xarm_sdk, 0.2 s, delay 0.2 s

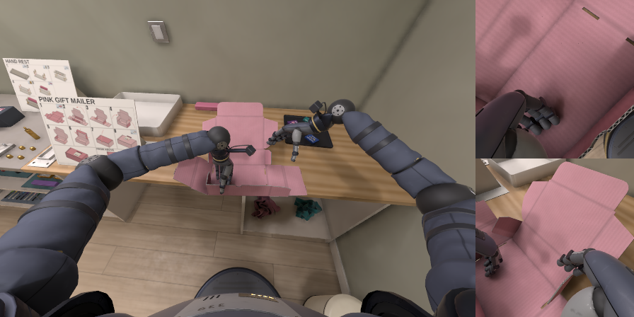R 549 -164 944, -42 43 -80, 85 50 -17, 96, tips 15 -18 120, 21 111 121, 4 112 122, -13 112 118, -28 109 99. L 461 48 834, -57 12 -82, -80 17 58, 67, tips 15 2 124, 21 -79 125, 4 -81 124, -13 -81 122, -28 -82 109. Base. Head 0 49. Camera 126 -1 1374, 66 0 -75, 0 -100 0
right.set_servo_cartesian([548.5, -163.5, 943.7, -167.7, -35.1, 113.6])
right.set_gripper_position(850)
right.move_thumb(14.6, -17.6, 120.4)
right.move_index(21.1, 111.3, 121.3)
right.move_middle(4.0, 112.2, 122.3)
right.move_ring(-12.5, 112.4, 118.4)
right.move_little(-28.4, 109.3, 98.7)
left.set_servo_cartesian([461.4, 48.1, 834.2, 144.6, -0.1, -102.0])
left.set_gripper_position(594)
left.move_thumb(15.3, 1.8, 123.9)
left.move_index(20.9, -79.2, 125.2)
left.move_middle(4.3, -81.4, 124.4)
left.move_ring(-12.5, -80.6, 121.6)
left.move_little(-27.6, -82.4, 109.2)
base.move(0.0, 0.0, 0.0)
head.move(-0.1, 48.6)

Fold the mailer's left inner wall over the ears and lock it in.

right.set_servo_cartesian([557.0, -153.2, 897.7, -165.4, -36.3, 95.5])
right.move_thumb(14.7, -17.6, 120.4)
right.move_index(21.1, 111.4, 121.3)
right.move_middle(4.0, 112.5, 122.3)
right.move_ring(-12.5, 112.5, 118.3)
right.move_little(-28.2, 109.8, 98.8)
left.set_servo_cartesian([460.4, 50.0, 825.7, 144.0, 0.1, -101.9])
left.set_gripper_position(571)
left.move_thumb(15.3, -6.1, 124.9)
left.move_index(21.0, -83.8, 126.0)
left.move_middle(4.2, -86.4, 125.4)
left.move_ring(-12.6, -80.4, 121.6)
base.move(0.1, 0.0, 0.0)
